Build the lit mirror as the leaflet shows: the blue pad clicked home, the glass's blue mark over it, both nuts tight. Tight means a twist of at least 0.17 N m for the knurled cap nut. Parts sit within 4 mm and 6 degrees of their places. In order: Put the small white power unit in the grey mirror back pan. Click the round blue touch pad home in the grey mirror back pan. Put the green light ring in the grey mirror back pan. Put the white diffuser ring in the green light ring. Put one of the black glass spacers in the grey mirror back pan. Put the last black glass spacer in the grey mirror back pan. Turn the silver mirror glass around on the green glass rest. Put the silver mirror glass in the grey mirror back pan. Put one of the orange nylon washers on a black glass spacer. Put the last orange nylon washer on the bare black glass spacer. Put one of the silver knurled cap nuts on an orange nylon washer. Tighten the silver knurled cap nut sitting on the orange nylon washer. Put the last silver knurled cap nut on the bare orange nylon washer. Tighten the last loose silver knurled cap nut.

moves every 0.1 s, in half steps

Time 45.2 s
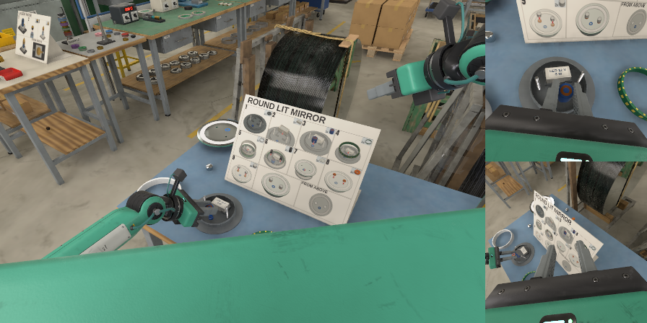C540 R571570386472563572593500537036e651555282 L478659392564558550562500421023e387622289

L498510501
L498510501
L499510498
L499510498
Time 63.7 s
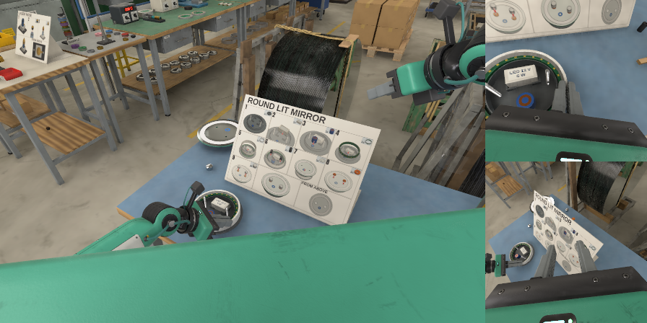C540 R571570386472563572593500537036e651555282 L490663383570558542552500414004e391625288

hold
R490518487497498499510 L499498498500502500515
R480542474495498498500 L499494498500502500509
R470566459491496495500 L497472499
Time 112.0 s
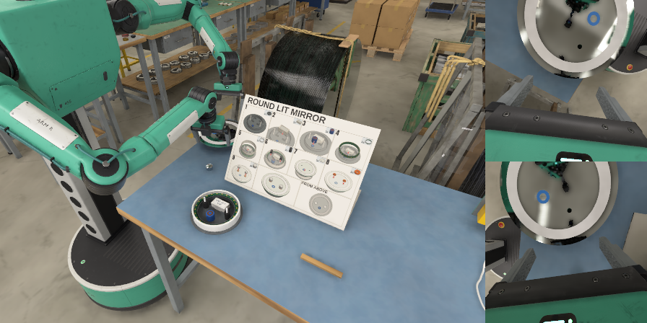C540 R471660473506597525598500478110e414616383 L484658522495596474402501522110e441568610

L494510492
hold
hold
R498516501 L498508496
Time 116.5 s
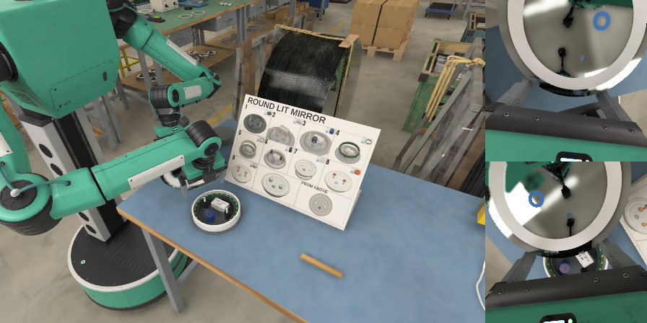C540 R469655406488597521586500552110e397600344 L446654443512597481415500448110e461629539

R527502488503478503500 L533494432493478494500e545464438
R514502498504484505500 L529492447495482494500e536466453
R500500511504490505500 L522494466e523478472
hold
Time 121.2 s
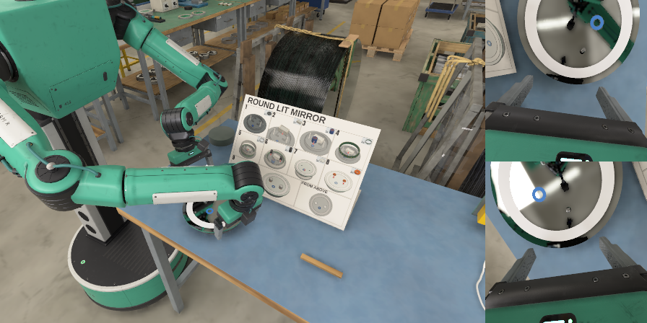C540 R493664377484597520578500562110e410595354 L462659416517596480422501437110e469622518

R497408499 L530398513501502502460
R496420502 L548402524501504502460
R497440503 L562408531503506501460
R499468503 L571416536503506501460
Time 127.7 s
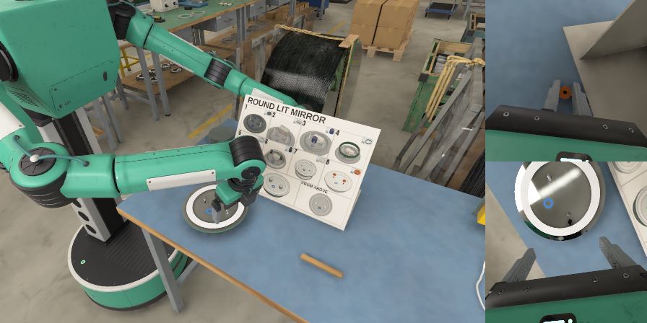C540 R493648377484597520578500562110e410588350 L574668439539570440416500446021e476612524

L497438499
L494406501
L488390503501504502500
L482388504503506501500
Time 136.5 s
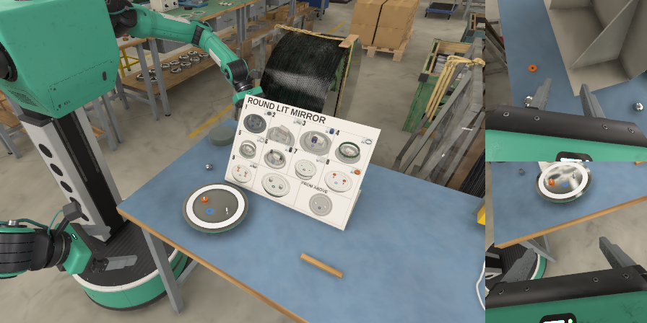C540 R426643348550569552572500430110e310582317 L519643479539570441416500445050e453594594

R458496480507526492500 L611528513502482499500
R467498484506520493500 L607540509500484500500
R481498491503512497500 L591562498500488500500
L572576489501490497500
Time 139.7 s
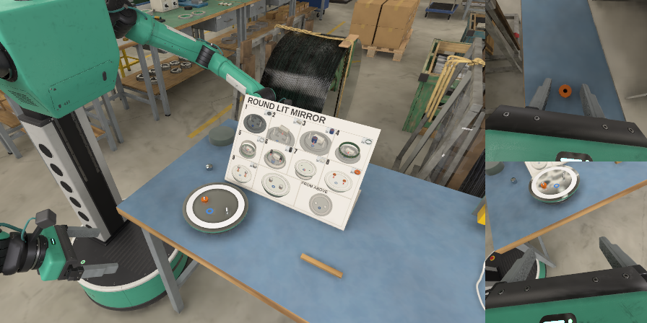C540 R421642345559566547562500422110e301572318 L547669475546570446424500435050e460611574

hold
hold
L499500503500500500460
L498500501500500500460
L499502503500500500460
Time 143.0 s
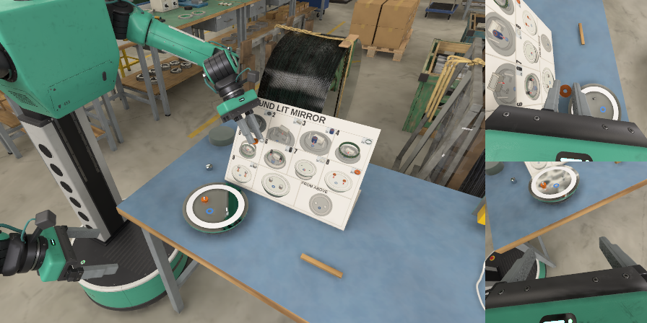C540 R421643345559566547562500422110e301572318 L507616409541578452424500435020e482601525

L441564448494536496500
L443562457494538496500
L447562465492540497500
L448566467492540497500
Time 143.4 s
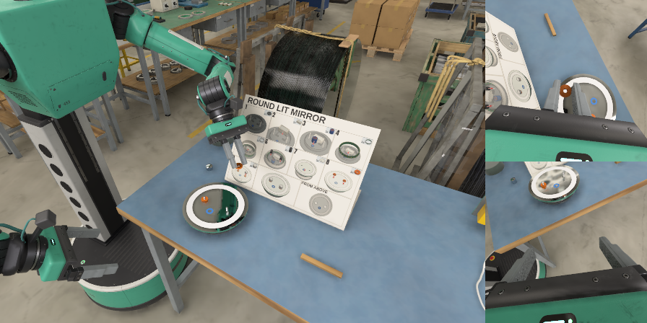C540 R421642345559566547562500422110e301572318 L496630400528574439409500458020e478608524

L449572470492538497500
L453576473493534499500
L463576482494528501500
L473570488496520500500
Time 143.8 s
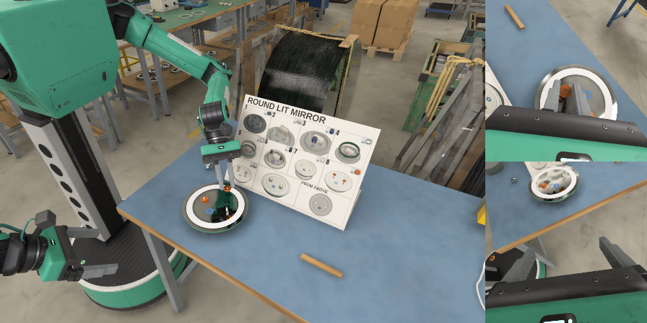C540 R421643345559566547562500422110e301572318 L487646394515571431402500479020e475615525

L484562494497510499500
L491546500499504498500
L496522502500502500500
hold
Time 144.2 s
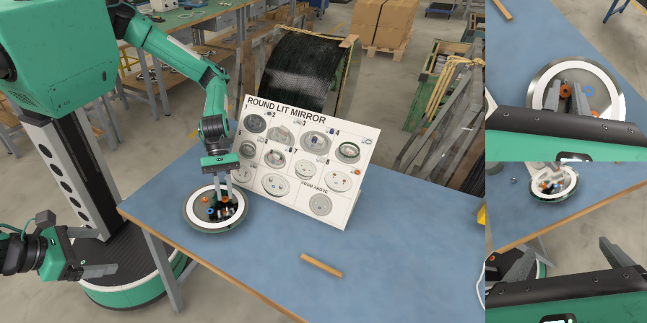C540 R421642345559566547562500422110e301572318 L486654393513571430402500482020e472619525

hold
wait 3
L500498504
hold
hold
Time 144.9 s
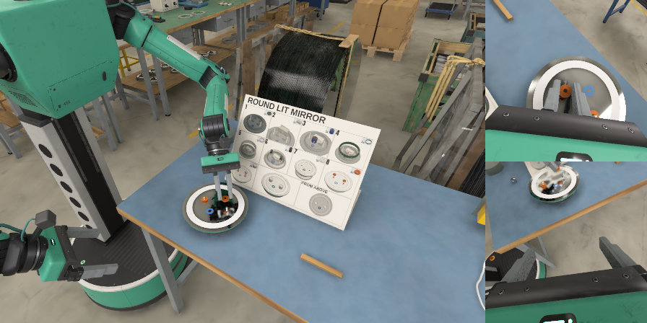C540 R421642345559566547562500422110e301572318 L486654393512571430402500482020e472618525

hold
L500498500
L500498496
L501498493
L500500491
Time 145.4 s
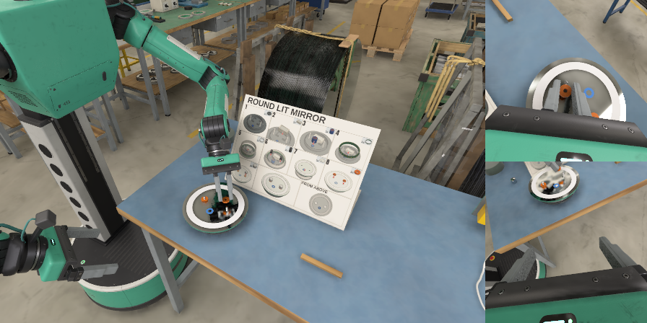C540 R421643345559566547562500422110e301572318 L486654392512571431402500482020e472618524

L500500491
L500500489
L502500490
R499498503 L502500490
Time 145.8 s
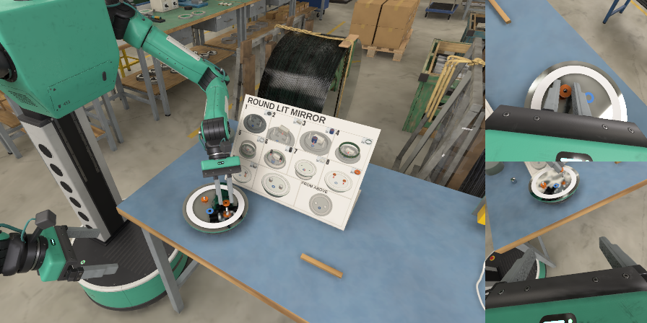C540 R421643345559566547562500422110e301572318 L487654389512571431402500482020e472619522

L500498491
L499500494
L499506498
L501510502e501498497
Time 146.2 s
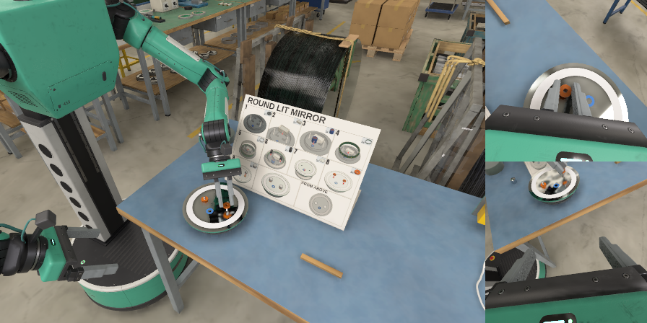C540 R421643345559566547562500422110e301572318 L487655388512571431402500482020e472619520

L499510503
L499508503
L497512503
L498514505
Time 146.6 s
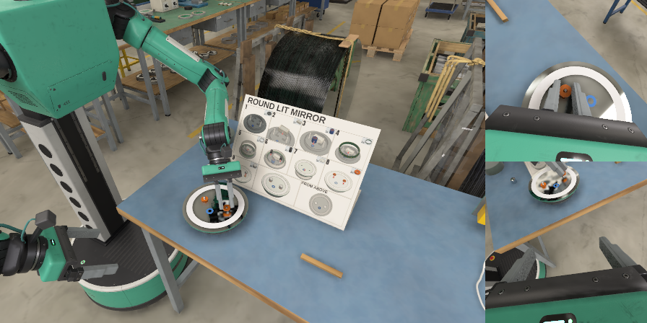C540 R421643345559566547562500422110e301572318 L487658388513571430402500482020e471619520

L500512504
L500510504
hold
hold
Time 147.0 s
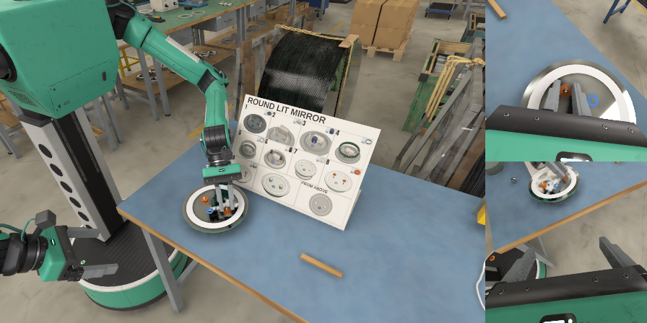C540 R421643345559566547562500422110e301572318 L487659388512571430402500482020e471620520

hold
L498498505500500500515
L498498505500500500509
hold
hold
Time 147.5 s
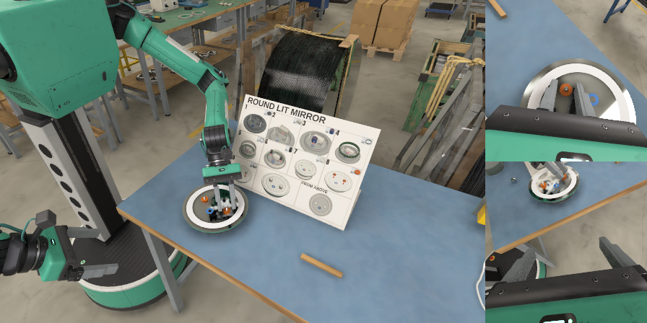C540 R421643345559566547562500422110e301572318 L487660388512571430402500482029e471620520

L498486501
L498462501
L497438512502498499500
L491420535504496500500
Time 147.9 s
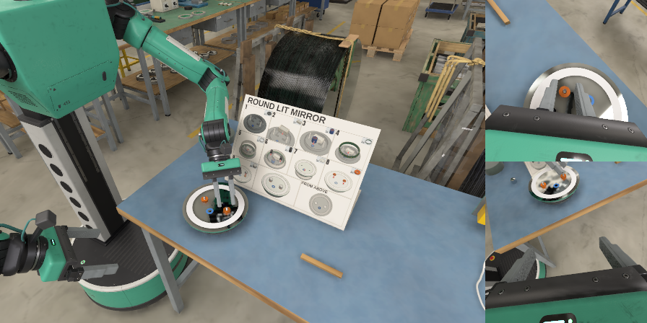C540 R421643345559566547562500422110e301572318 L487653389513571431402500482029e472618521

L483418560508492503523
L476430583512490503500
L471446596515488504500
L470456604515486504500e513470562
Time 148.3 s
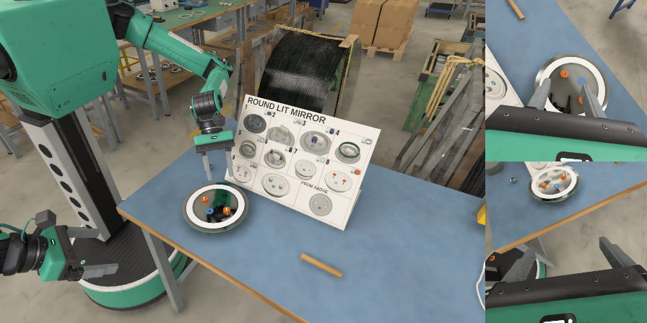C540 R421643345559566547562500422110e301572318 L483640401516575436403500477052e476612531

L467464607515486504500
L466470610518486505500
L467474611519486507500
L471476612519486507500
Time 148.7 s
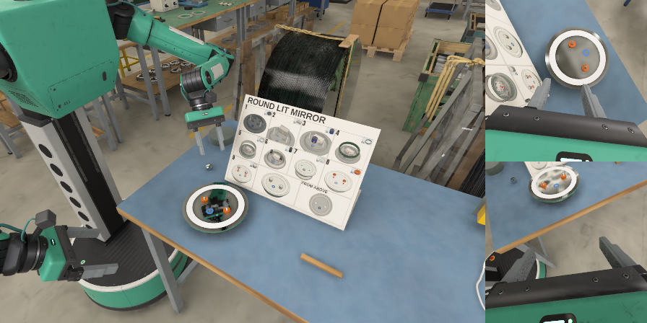C540 R421643345559566547562500422110e301572318 L476632426519584448406500466052e477607545

L477480614517484508500
L489484617519484509500
L505490618520482511500
L524496616520482511500
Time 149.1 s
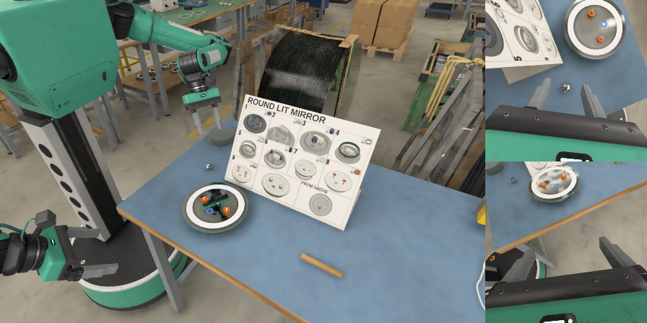C540 R421642345559566547562500422110e301572318 L473629449519590462411500455052e475600561

L543504610520482511500
L560510600521482512500
L574518585518482511500
L586522573517482512500e492472532
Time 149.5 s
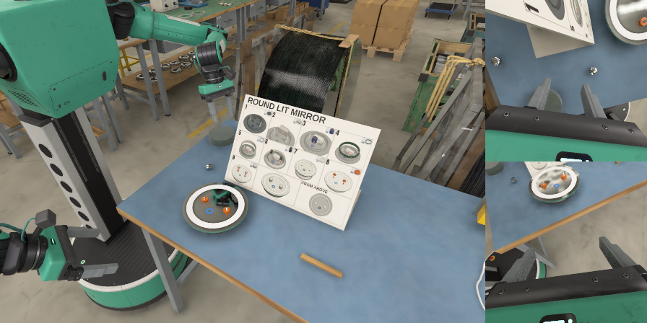C540 R421642345559566547562500422110e301572318 L483631468516596475416500445052e471593575

L591526564516484510500e497478519
L593526559516486510500
L591530556513486509500
L590534554513486509500
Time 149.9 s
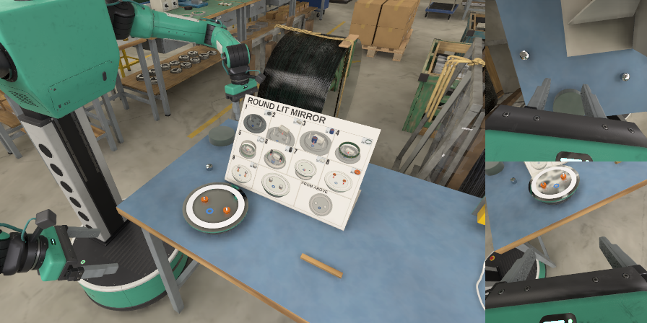C540 R421642345559566547562500422110e301572318 L504637482510599488424500435052e470590577

L587542553513486509500
L584550550511488510500
L575562545510488508500
L563574537509490505500
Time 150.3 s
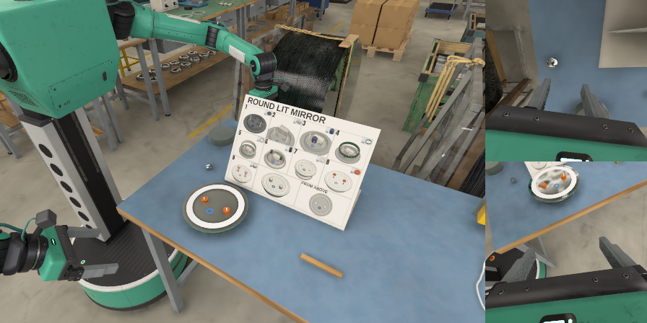C540 R421643345559566547562500422110e301572318 L522648492502600497430499429052e472591573

L545578526506494504500
L523568516
L507546506502498499500
L499522503
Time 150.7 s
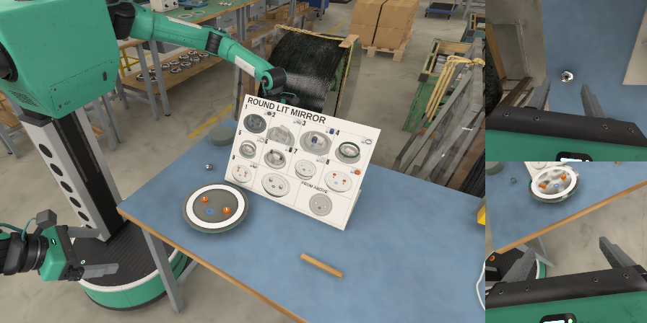C540 R421643345559566547562500422110e301572318 L529662495500600500432500426052e472596570

hold
hold
hold
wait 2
L499498498
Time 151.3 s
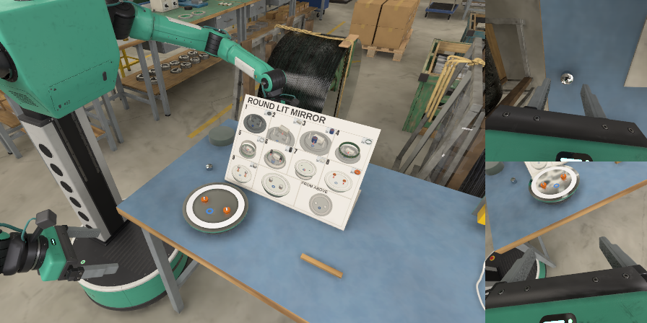C540 R421643345559566547562500422110e301572318 L529662495500600500433500426052e472596569

hold
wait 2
L498502501
L500506500
L500510500
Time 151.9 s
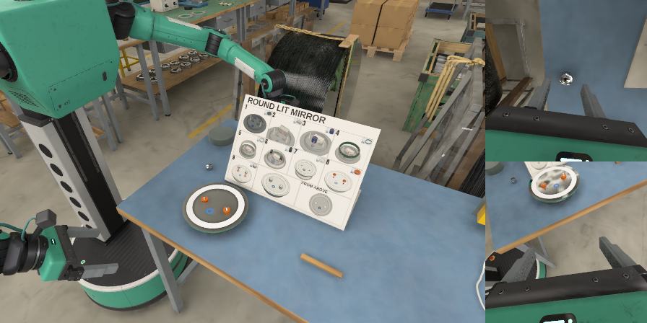C540 R421642345559566547562500422110e301572318 L529663495500600500433501426052e472597569

L500510500
L500510500
L502508499
L502510499
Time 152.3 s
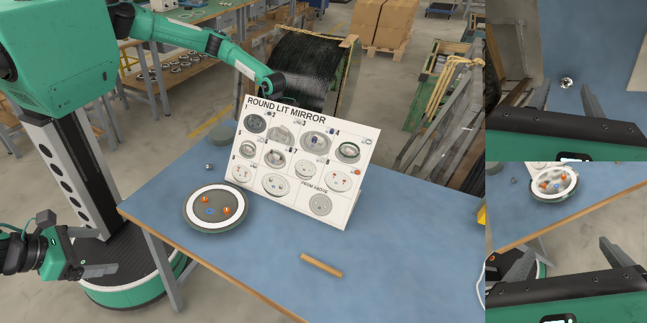C540 R421642345559566547562500422110e301572318 L529666494500600500433500426052e472598568

L500510500
L499510503
L499510503
L498510501
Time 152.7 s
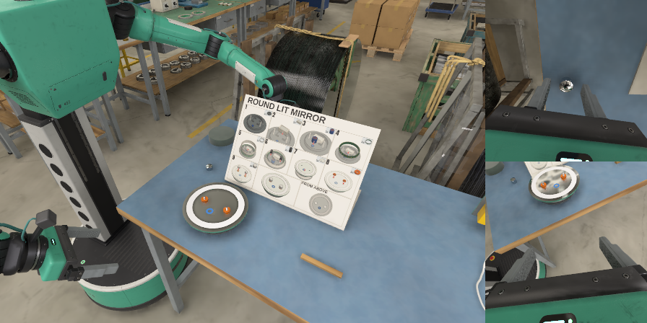C540 R421643345559566547562500422110e301572318 L530668494500600500433501426052e472598567

L498510501
L498510501
L498510501
L498506501
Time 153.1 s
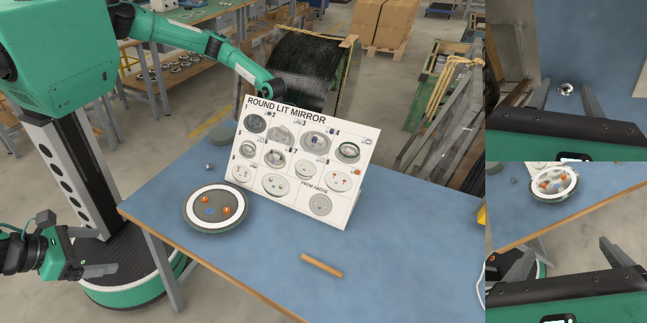C540 R421642345559566547562500422110e301572318 L530670494500600500433500426052e472599567

hold
L499502503
hold
hold
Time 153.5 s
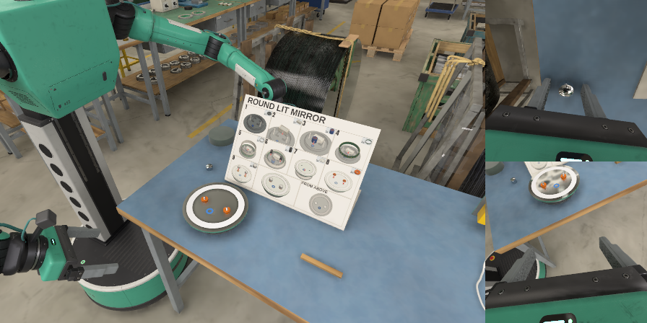C540 R421642345559566547562500422110e301572318 L530671494500600500433500426052e472600567

L498500501
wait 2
L498500501500500500460
L498500501500500500460
L498500501500500500460
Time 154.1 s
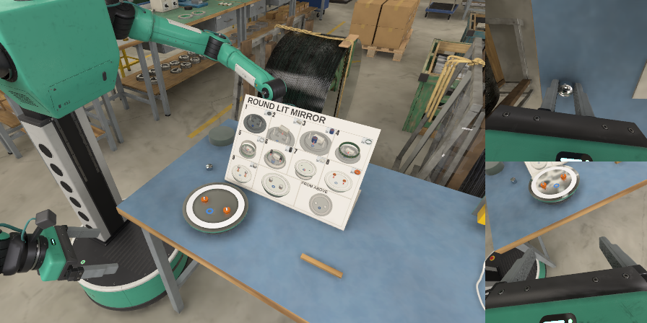C540 R421643345559566547562500422110e301572318 L529671494500600500433500426023e472600567

L499498503500500500474
hold
hold
L499488503
L499464503
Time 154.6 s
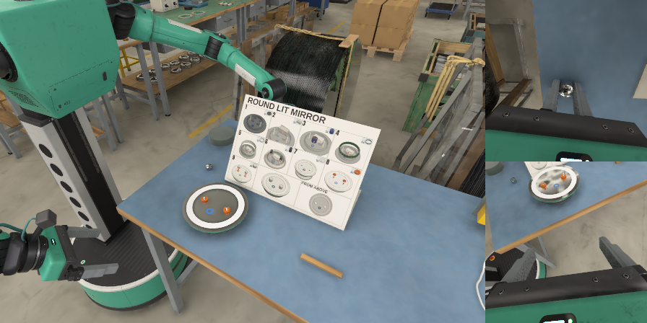C540 R421643345559566547562500422110e301572318 L529671494500600500433500426023e472599567

L496436500
L489410496500498500500
L472400491500494500500
L450406485500490500500
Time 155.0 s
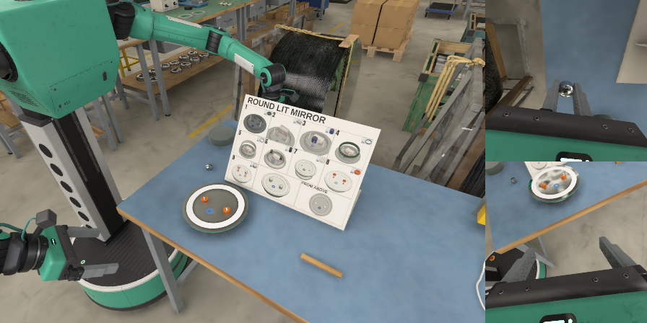C540 R421642345559566547562500422110e301572318 L528657494501600500433501425023e473594570

L427422480500488500500
L412436476498484501500
L404448473499482503500
L400456473501482502500
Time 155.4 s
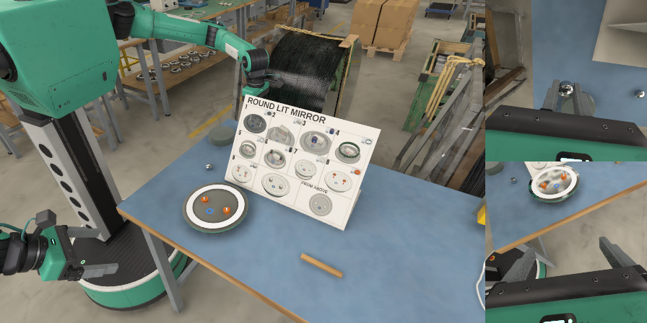C540 R421642345559566547562500422110e301572318 L510640489501600500442500418023e471591575

L397462472501482502500
L395468471500480500500
L394472469500480500500
L394474464499480503500
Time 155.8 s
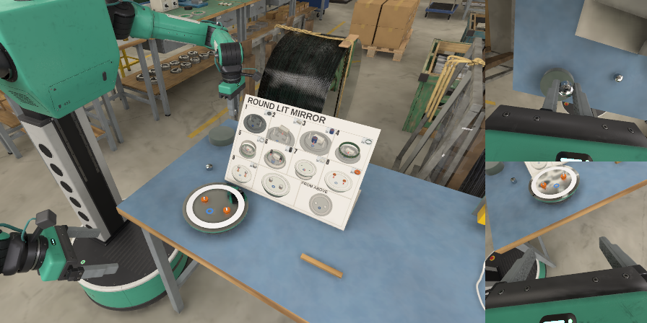C540 R421642345559566547562500422110e301572318 L489634483501600500454501411023e471592574

L399476456499478503500e518516457
L404482442501476502500e529512438
L415488429500476500500e541494420
L429494416500476500500e547486404
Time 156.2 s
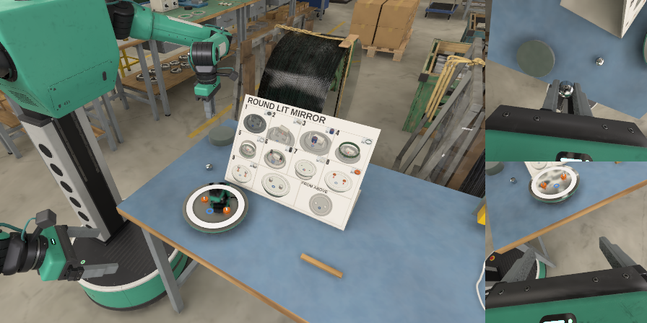C540 R421642345559566547562500422110e302572318 L471630474500600501467501406023e477593563

L446500406498476501500e546480394
L463506398498476501500e536494385
L479512395498476501500e522510385
L492518394500478500500
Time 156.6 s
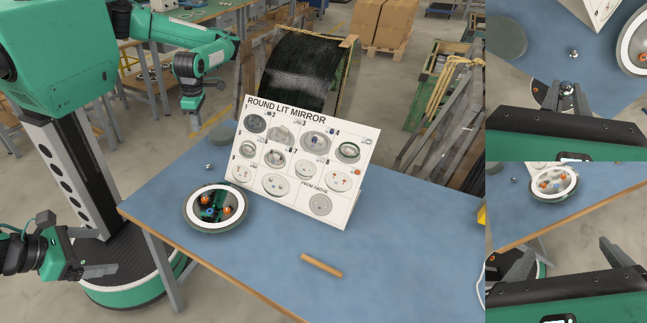C540 R421643345559566547562500422110e301572318 L461631450500600501486501401023e485592539

L502522394499480498500
L509522393497480499500
L510526397497482499500
L511530398497482499500
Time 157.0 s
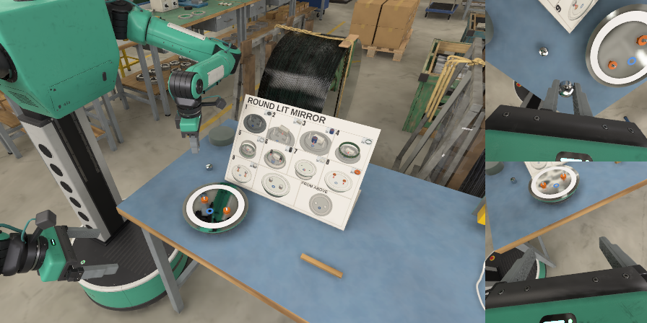C540 R421643345559566547562500422110e301572318 L462636428500600501500501400023e484596517

L510536401499482498500
L510540406499482498500
L509546417497486499500
L508550435497488499500
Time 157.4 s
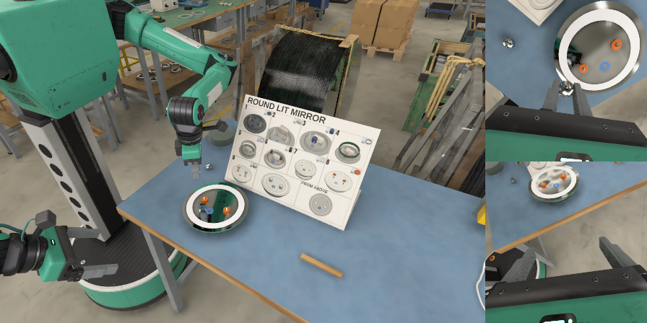C540 R421643345559566547562500422110e301572318 L464645408500600501513501401023e480599499

L506552455497492499500
L504550474497494499500
L501540488
L501520497
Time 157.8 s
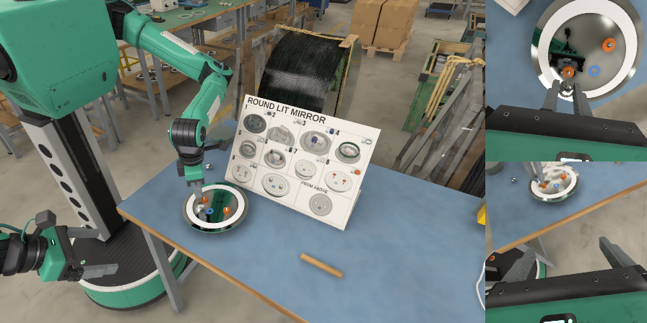C540 R421643345559566547562500422110e301572318 L465655400500600500518500402023e476603494

hold
hold
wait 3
L500498504
hold
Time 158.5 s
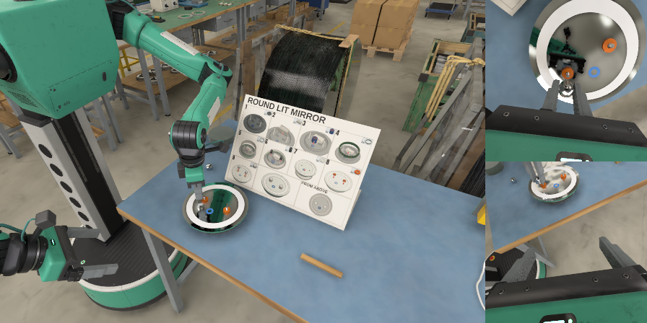C540 R421643345559566547562500422110e301572318 L465656400500600500517500402023e476603494

hold
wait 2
L504500505
L509500505
L511500506
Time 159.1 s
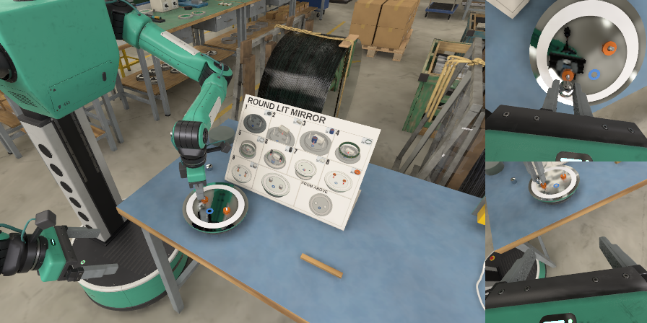C540 R421643345559566547562500422110e301572318 L466656401500600500517500402023e476603494

L511500504
L511500504
L509502505
L506506504
